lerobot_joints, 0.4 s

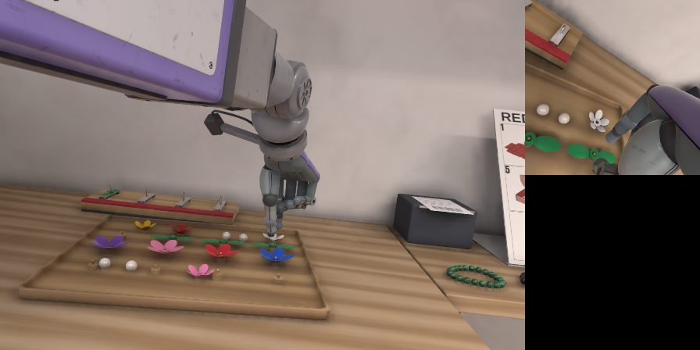R joints 14 84 64 5 -47 -9, 690 -126 51, 0 0 -100, 99 -13 0, 7, tips 15 29 122, 15 65 123, 6 36 87, -8 32 78, -19 33 71. Torso joints 627. Base. Camera 77 -215 225, 97 18 -16, 20 -98 9
{"j1.pos": 13.7, "j2.pos": 84.1, "j3.pos": 64.2, "j4.pos": 5.4, "j5.pos": -47.2, "j6.pos": -8.8, "grip.pos": 7, "thumb_x.pos": 15.3, "thumb_y.pos": 29.0, "thumb_z.pos": 121.7, "index_x.pos": 15.4, "index_y.pos": 65.4, "index_z.pos": 122.7, "middle_x.pos": 6.2, "middle_y.pos": 36.0, "middle_z.pos": 87.3, "ring_x.pos": -8.3, "ring_y.pos": 31.5, "ring_z.pos": 78.2, "little_x.pos": -18.5, "little_y.pos": 32.6, "little_z.pos": 70.6, "t1.pos": 627.3, "forward.pos": 0.0, "left.pos": 0.0, "turn_left.pos": 0.0}

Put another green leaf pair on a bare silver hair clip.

{"j1.pos": 13.5, "j2.pos": 82.5, "j3.pos": 65.6, "j4.pos": 5.5, "j5.pos": -45.6, "j6.pos": -8.8, "grip.pos": 7, "thumb_x.pos": 15.3, "thumb_y.pos": 29.1, "thumb_z.pos": 121.7, "index_x.pos": 14.9, "index_y.pos": 65.1, "index_z.pos": 123.2, "middle_x.pos": 6.9, "middle_y.pos": 36.4, "middle_z.pos": 86.8, "ring_x.pos": -8.3, "ring_y.pos": 31.4, "ring_z.pos": 77.6, "little_x.pos": -18.0, "little_y.pos": 32.0, "little_z.pos": 70.3, "t1.pos": 627.3, "forward.pos": -0.1, "left.pos": 0.0, "turn_left.pos": 0.0}
